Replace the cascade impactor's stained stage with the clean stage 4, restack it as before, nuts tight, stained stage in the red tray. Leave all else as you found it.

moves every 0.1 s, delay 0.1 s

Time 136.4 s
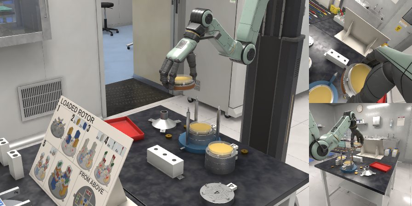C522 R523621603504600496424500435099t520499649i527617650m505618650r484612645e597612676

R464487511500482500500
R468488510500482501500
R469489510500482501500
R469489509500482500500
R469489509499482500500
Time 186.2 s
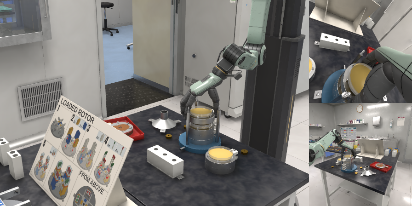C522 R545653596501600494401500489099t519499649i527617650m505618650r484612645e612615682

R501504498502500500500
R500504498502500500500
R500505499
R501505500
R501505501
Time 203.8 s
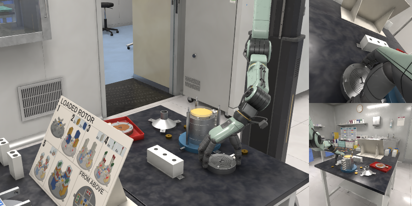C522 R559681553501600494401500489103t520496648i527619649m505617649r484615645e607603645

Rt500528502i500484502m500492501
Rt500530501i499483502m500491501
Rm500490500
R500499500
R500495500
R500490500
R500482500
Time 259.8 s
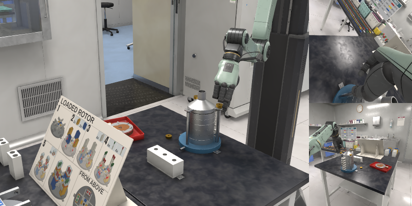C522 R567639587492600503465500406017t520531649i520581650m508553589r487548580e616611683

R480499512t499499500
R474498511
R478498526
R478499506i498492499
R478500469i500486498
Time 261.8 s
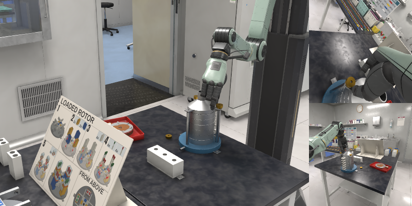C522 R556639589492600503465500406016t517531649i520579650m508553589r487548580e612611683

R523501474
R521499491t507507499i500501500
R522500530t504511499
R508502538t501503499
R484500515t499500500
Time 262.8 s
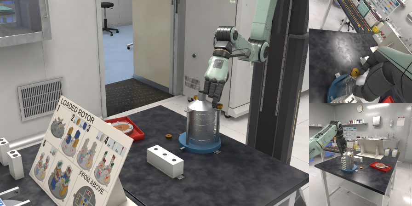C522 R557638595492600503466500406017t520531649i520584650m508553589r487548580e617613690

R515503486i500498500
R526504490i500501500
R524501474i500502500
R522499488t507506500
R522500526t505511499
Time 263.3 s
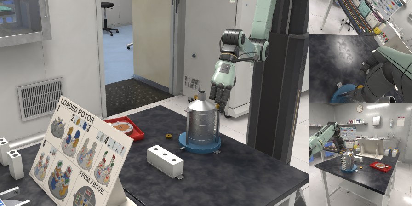C522 R564639584492600503465500406022t519525649i520581650m508553589r487548580e615611682

R510502539t501504499
R486499518t499500500
R474498509
R477499523
R479499515i498494499
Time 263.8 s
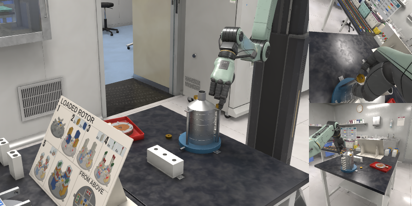C522 R562639595492600502466499406021t520531649i521590651m508553589r487548580e618613689

R477500478i500486499
R487500465i501488499
R512503484i500497500
R526503491i500501500
R524501476
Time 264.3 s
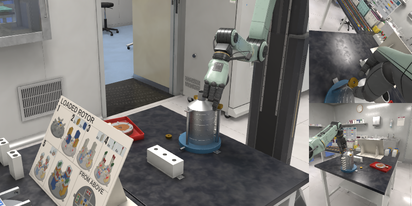C522 R559640589492600504465501406018t515528649i520579650m508553589r487548580e614611684

R519499480t506506499i500502500
R515500507t505512499
R504502525t501505499
R487500522t499500500
R483499512
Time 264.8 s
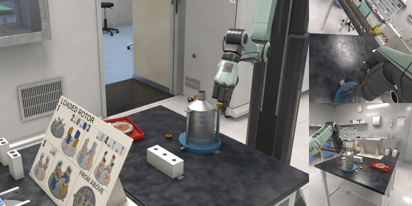C522 R565640589492600503465500406015t521533648i520581650m508553589r487548580e618612686

R490500503
hold
hold
hold
hold
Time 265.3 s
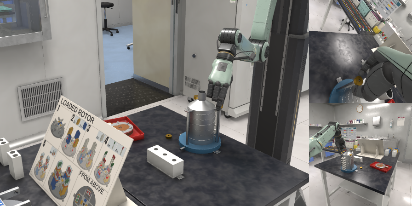C522 R561640591492600503465500406016t520531649i520581650m508553589r487548580e616612687

hold
R500500500
hold
hold
R500499501
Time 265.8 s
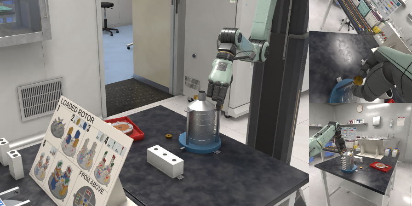C522 R561639591492600503465500406016t520531649i520581650m508553589r487548580e616612687

hold
R502500499
R511500496
R520500495
R520500507
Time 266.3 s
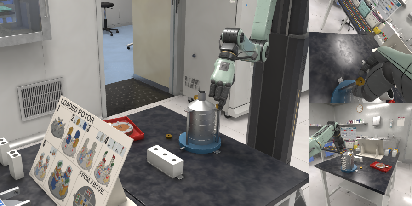C522 R564639590492600503465500406016t520531648i520581650m508553589r487548580e617612687

R513500518
R492500510
R474500498
R474499510
R477498526
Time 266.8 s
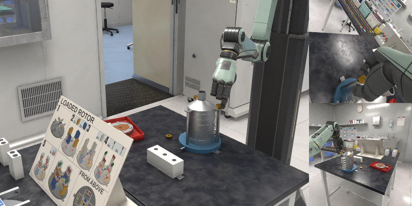C522 R564639593492600502466500406018t520531649i522584651m508553589r487548580e618613689

R476499501
R479499466i500485498
R499502470
R521504490i500499500
R526503485
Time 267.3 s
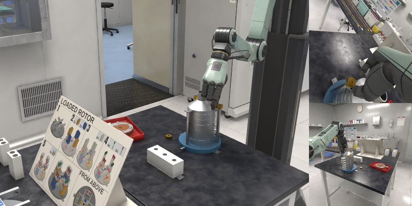C522 R557639589492600504465501406016t516530648i520579650m508553589r487548580e613611683

R523500475t506502500
R523500501t510509500i500501500
R521501535t507512499
R500501532t501502500
R477498509t499499500
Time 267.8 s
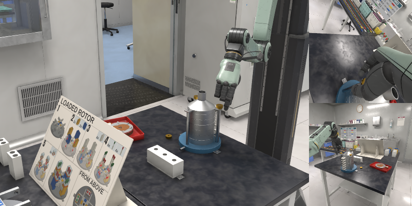C522 R569640593492600503465500406015t522533649i520581650m508553589r487548580e620613689

R474498512t498499500
R476498526
R472500504
R472503471i498484498
R494502471i499492499
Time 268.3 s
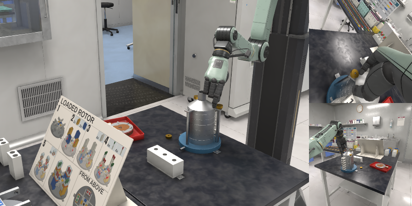C522 R556639594492600502466499406017t520532649i520584650m508553589r487548580e616613689

R521503490i500498500
R529503485i500501500
R524499472t503501500
R521498497t506507499
R519500536t504508499
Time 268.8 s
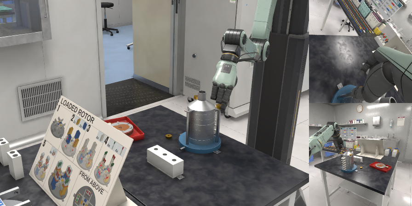C522 R565639584492600503465500406020t519528649i520581650m508553589r487548580e615611682

R503501535t501502500
R480499511t499500500
R473498511
R475498526
R470499507i496500500
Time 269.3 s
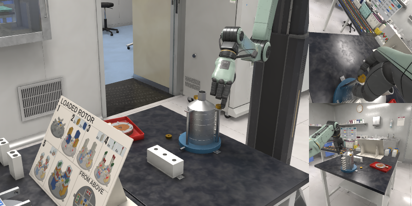C522 R565639595493600502468500405018t520531648i524585651m508553589r487548580e618613690

R463502474i494492499
R487507471i498494499
R518504489i500498500
R531503487
R526500471i500501500
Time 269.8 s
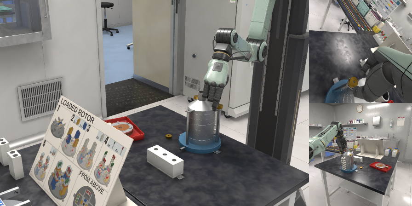C522 R559640589492600504465501406019t515528649i520581650m508553589r487548580e614611684

R517499486t506508500
R510500517t504510499
R498502527t501502500
R484499519
R484499509t499499500
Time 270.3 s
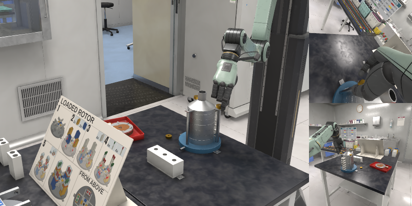C522 R564639590492600503465500406015t520532649i520581650m508553589r487548580e618613687

Rt499499500
hold
hold
hold
hold
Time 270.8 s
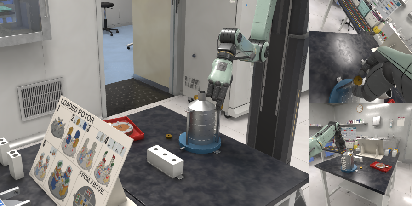C522 R561639591492600503465500406016t520531649i520581650m508553589r487548580e616612687

R500488500t500496500i500503500
R497476500t500495500i499504500
R487466503500498499500
R474464509500495498500
R459473515500495498500
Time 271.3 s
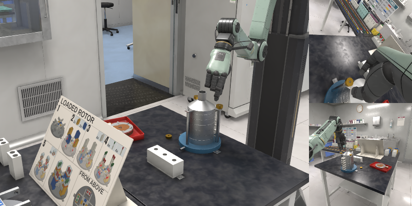C522 R558628593493600502467500405023t520527649i520585650m508553589r487548580e613611684

R447486518500495498500
R442498519500496498500
R443507519500496499500
R448519518499495499500
R454531517499495499500
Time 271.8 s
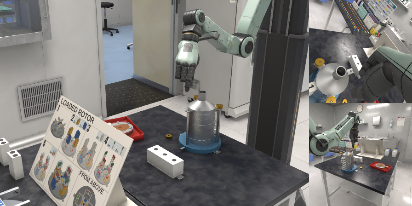C522 R529625602496600502477501403023t519526649i520585650m508553589r487548580e596605680

R464543513500495499500
R476552508500496499500
R487558505499496499500
R494559502499496500500
R499557501499497500500
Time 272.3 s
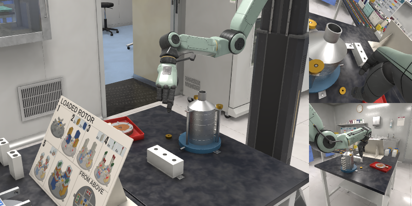C522 R514652607500600501486501401023t519526649i520585650m508553589r487548580e586601683

R501552500499497500500
R501540499
R501527499500499501500
R502514500500499501500
hold
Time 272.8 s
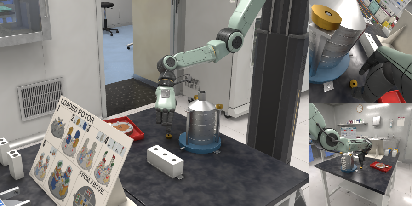C522 R513674608501600500490500400023t519526649i520585650m508553589r487548580e584599682

R501501500
hold
R500501499
R499506499
R499512500500499500500
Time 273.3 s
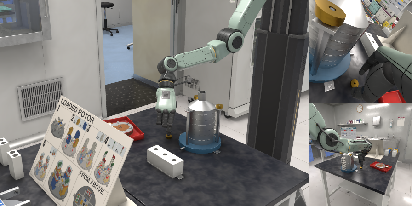C522 R514675607500600500490500400023t519526649i520585650m508553589r487548580e584599682

R500513500
R500511500
R500508500
R499506500
R500504500
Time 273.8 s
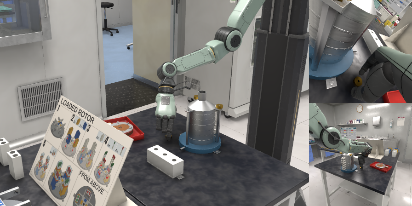C522 R513681607500600500491500400023t519526649i520585650m508553589r487548580e581598680

hold
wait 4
R500501500
R500501499
hold
Ri500501500
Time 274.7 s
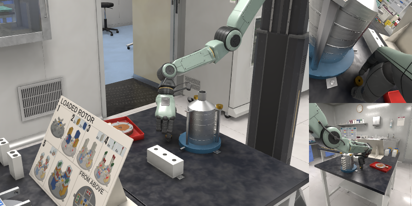C522 R513681607500600500491500400023t519526649i520585650m508553589r487548580e581597680

hold
Rt500503500i500499500
R500500501t500505500i500496500
R500500502t500505500
R500500502t500504500i501496500
Rt500504500i501496500
Rt500504500
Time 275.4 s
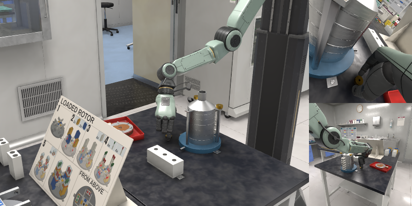C522 R513681608500600500491500400015t520532649i520581650m508553589r487548580e581597680

Rt500504500i500496500
Rt500504500i500496500
Rt500504500i500496500
R500500500t500502499i500498499
R500499500t500506498i501494498m500500498r500500498
R500496500t500510497i501490497m500500496r500500496
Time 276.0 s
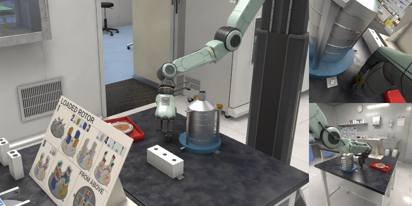C522 R513681608500600500491500400010t520536649i521578650m508553589r487548580e581597680

R500490500
R500482500500499500500t501510497i501490497m500500496r500500496
R501475500500497500500m500500496r500500497
R501465499500493500500m500500496r500500497
R502457497500489500500m500500496r500501497
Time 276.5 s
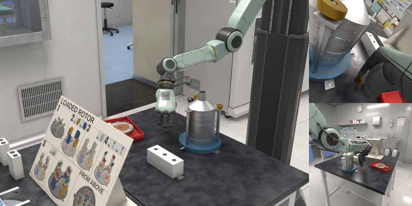C522 R513674608500600500493500400008t519537648i521576649m508553583r487549574e583599682

R503453495500486500500
R506453493501485499500m500500497r500501497
R508454488501484499500m500500497r500501497
R511455484501483499500
R516458479500482499500m500501498r500501498
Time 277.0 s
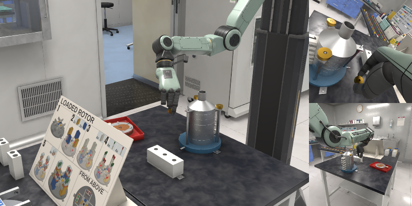C522 R516649604499600500518500402008t519537648i521576649m508553578r487550570e579596678

R520463476500481499500
R523468472501483499500
R524473469500484499500
R521488473500483499500
R515503480500482499500
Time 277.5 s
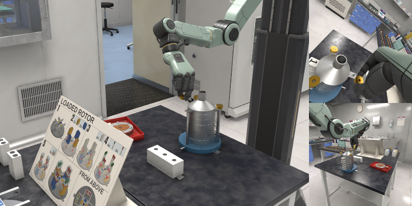C522 R527630591499600500549500413009t519537648i521576649m508554576r487551568e575587667

R508514490500488499500
R502517497
R500512501
hold
hold
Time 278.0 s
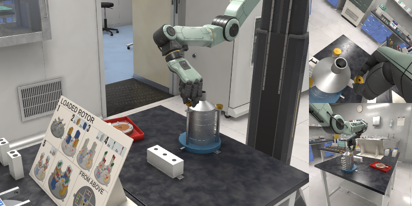C522 R531635586500600500564500423009t519537648i521576649m508554576r487551568e573582661

hold
hold
R499500501
R499500503
R499501503
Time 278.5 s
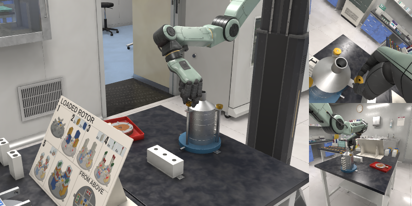C522 R531635586500600500564500423009t519537648i521576649m508554576r487551568e573582661

hold
R500503500
R500504500
R500505500
R500505500
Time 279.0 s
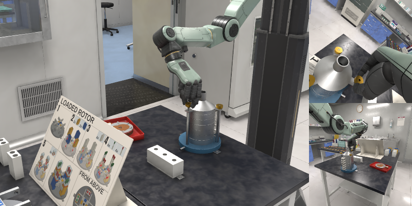C522 R531637586500600500564500423009t519537648i521576649m508554576r487551568e573582662

R500504500
R500503500
R500502500
hold
hold
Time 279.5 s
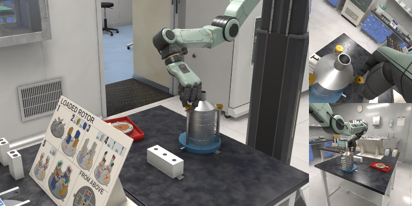C522 R531639586500600500564500423009t519537648i521576649m508554576r487551568e573582662

hold
R500500500t501505499i501495499
R499500498t501500500i500499500
R491499491t500499500i500501500
R485500484
R495500478t499500500i500501500
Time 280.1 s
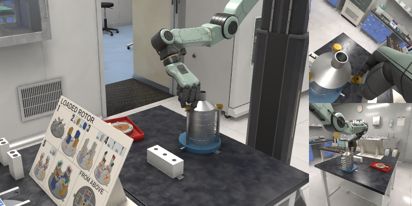C522 R528639584500600500564500423011t520536648i521577650m508554576r487551568e571579660

R509500479t500496500i500503500m500500502r500499504
R512499499m500498508r500498507
R509499522t500496500i499502500m500498509r500497508
R517499521m500499508r500499506
R532498506m499500505r500500504
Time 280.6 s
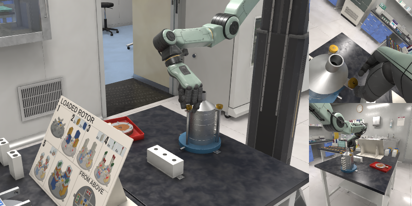C522 R531639583499600500564500423017t514530648i520581650m508552584r487548576e572579659

R520499511t508504500
R489500532t508513499
R474501526t503508499
R481503495t499502500m500501501r500500501
R482503483
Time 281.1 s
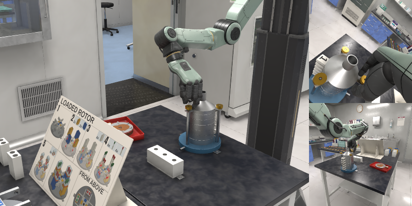C522 R531639591500600500564500423015t522532648i520581650m508552588r487548578e575587666

R473501491t498499500i499499500
R469500500t499499500
R493499485i500492499
R524499465i501494499
R530500479i500499500m500500501
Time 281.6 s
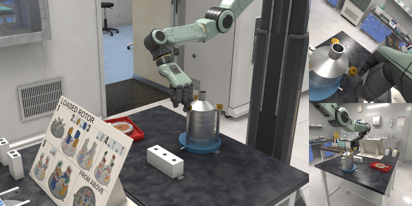C522 R525639583501600500564499423016t520531648i520581650m508553589r487549579e566572658

R518500510
R517500519
R530499508
R521498511t508506500
R492499531t509514499
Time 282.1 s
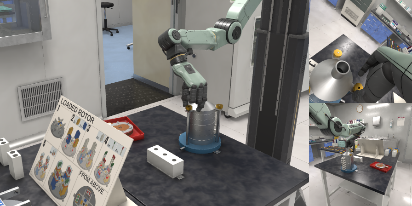C522 R537638584500600500564500423028t516520649i520581650m508552589r487549579e577585661

R475501527t504510499
R480503498t500502500
R482503484t498499500
R473501491i499500500
R468500501
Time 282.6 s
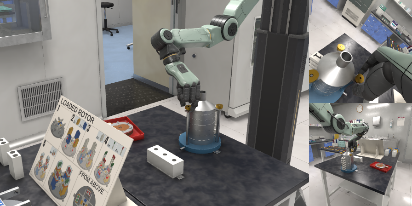C522 R528639587501600500564499423018t521532648i520586651m508553590r487549579e572581662

R490499488t499499500i500493499
R522499465i500494499
R530499475i500499500
R519500507
R514501521
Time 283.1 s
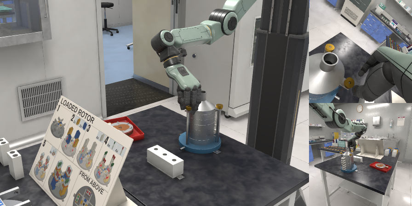C522 R530639579500600500564500423016t518531648i520581650m508553590r487549579e570574656

R526499511t505500501
R526499509t508504501
R499500527t510512500
R477501531t506513498
R477502505t501503499
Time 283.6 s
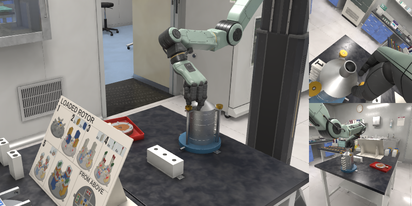C522 R534638590499600500564500423017t521531649i520581650m508553589r487549579e578587664

R482503485t498499500
R476501489
R467500501
R484500492i500493499
R517500468i501492499
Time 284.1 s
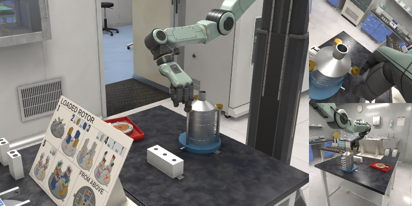C522 R522639587500600500564500423017t520532649i520584651m508553590r487549579e567575660

R530499471i500498500
R521500501i500501500
R513501521
R523499515
R529498508t508502500
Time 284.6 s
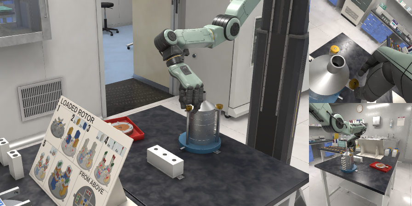C522 R532639583499600500564500423021t513527649i520581650m508553590r487549579e573580660

R506499523t510510499
R478500534t507514498
R476503511t501505499
R482503486t498500500
R478502487
